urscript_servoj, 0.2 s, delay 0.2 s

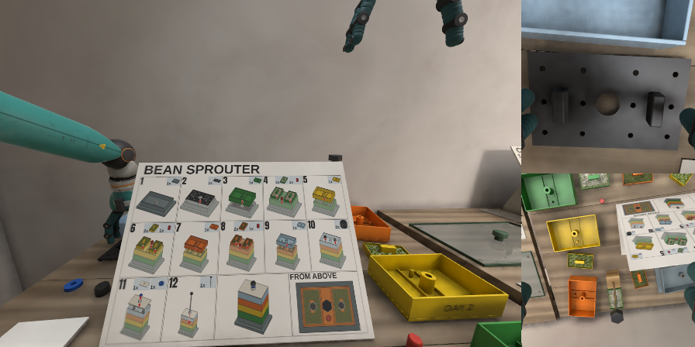R joints 120 57 -70 70 -71 114 135, 508 -196 465, 0 0 -100, 0 100 0, 126, tips 0 -75 146, 12 74 147, -12 74 147. L joints 86 51 -96 47 -74 60 -71, 633 369 44, 13 1 -99, 13 -99 1, 122, tips 0 70 146, 12 -69 146, -12 -69 146. Torso joints 469. Base. Camera 201 4 313, 98 5 -20, 5 -100 0
servoj([2.1012, 0.9925, -1.2193, 1.2277, -1.2433, 1.9876, 2.3622]) # right
rq_move(0) # right
set_thumb([0.000, -0.075, 0.146]) # right
set_index([0.012, 0.074, 0.147]) # right
set_middle([-0.012, 0.074, 0.147]) # right
servoj([1.5089, 0.8880, -1.6794, 0.8140, -1.2889, 1.0388, -1.2406]) # left
rq_move(8) # left
set_thumb([0.000, 0.070, 0.146]) # left
set_index([0.012, -0.069, 0.146]) # left
set_middle([-0.012, -0.069, 0.146]) # left
set_torso([0.469])
set_base([0.000, 0.000, 0.0000])

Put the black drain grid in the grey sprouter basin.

servoj([2.1012, 0.9917, -1.2196, 1.2263, -1.2436, 1.9876, 2.3615]) # right
servoj([1.4807, 0.8578, -1.6740, 0.7703, -1.2871, 1.0211, -1.2597]) # left
rq_move(80) # left
set_thumb([0.000, 0.058, 0.146]) # left
set_index([0.012, -0.058, 0.146]) # left
set_middle([-0.012, -0.058, 0.146]) # left
